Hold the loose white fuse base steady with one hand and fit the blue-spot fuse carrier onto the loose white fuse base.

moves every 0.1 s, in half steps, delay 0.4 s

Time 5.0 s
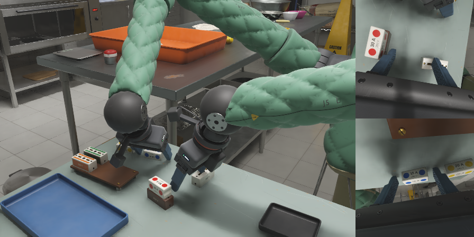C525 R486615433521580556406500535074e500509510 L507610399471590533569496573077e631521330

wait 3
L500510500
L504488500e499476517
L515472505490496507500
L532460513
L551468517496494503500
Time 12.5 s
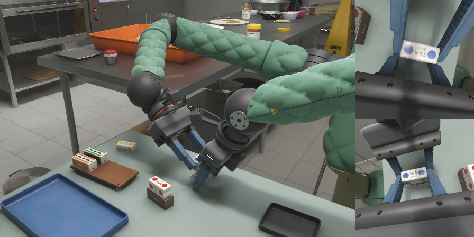C525 R516604405560561448435500424049e494553558 L517615404468591527564500577059e636510334

R504498500
R504502502500498500500
R502506501
R502508501
R502512501499500502500
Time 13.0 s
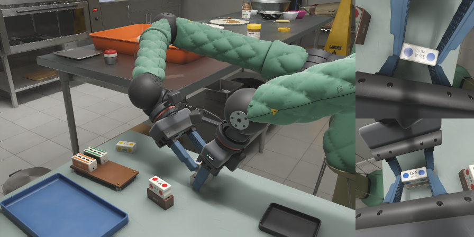C525 R516604405560561448435500424049e493553558 L517615404468591527564500577059e636510334

R504516502
R504520502
R504524502505500504500
R504526500
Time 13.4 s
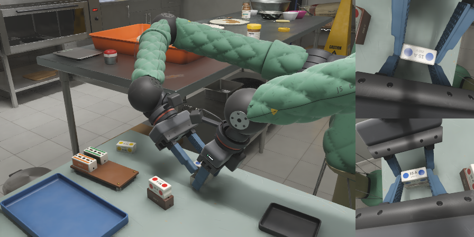C525 R516606405561560448435500424049e493554558 L517615404468591527564500577059e636510334

R503524499
hold
hold
R502512501504500502500 L502502501
